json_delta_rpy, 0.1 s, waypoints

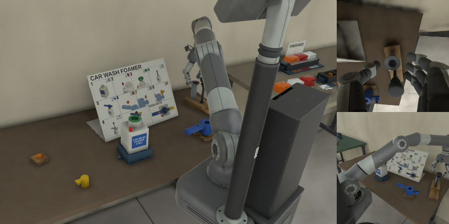R 608 -490 151, 0 0 -100, -21 -98 0, 67, tips 0 -46 176, 30 44 178, 0 45 178, -30 44 178. Base. Camera -362 815 911, 56 -64 -52, -73 -69 6

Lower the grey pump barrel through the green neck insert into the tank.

{"arm": {"position": {"x": 1.0, "y": 0.8, "z": -10.4}, "rotation": {"roll": 0.1, "pitch": 0.1, "yaw": -0.9}, "grip": 0.45, "thumb": {"thumb_x": 0.0, "thumb_y": -0.5, "thumb_z": 0.1}, "index": {"index_x": 0.0, "index_y": 0.3, "index_z": 0.0}, "middle": {"middle_x": 0.0, "middle_y": 0.3, "middle_z": 0.0}, "ring": {"ring_x": 0.0, "ring_y": 0.3, "ring_z": 0.0}}, "base": {"forward": 0.1, "left": 0.0, "turn_left": 0.0}}
